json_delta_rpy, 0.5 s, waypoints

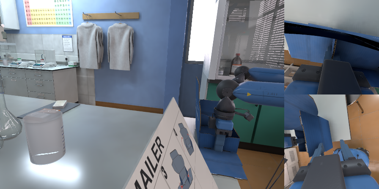R 418 -138 883, 43 41 -80, 1 -89 -45, 55. L 461 119 815, 1 1 -100, 1 -100 -1, 7. Base. Camera 609 737 1167, 24 -93 -26, -97 -25 3

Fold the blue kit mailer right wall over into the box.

{"right": {"position": {"x": 13.9, "y": 29.8, "z": 1.0}, "rotation": {"roll": -1.6, "pitch": 7.1, "yaw": 3.6}, "grip": 0.59}, "left": {"position": {"x": 0.3, "y": 2.0, "z": -12.0}, "rotation": {"roll": 0.7, "pitch": 0.3, "yaw": 0.1}, "grip": 0.00}, "base": {"forward": 0.2, "left": 0.0, "turn_left": 0.0}}
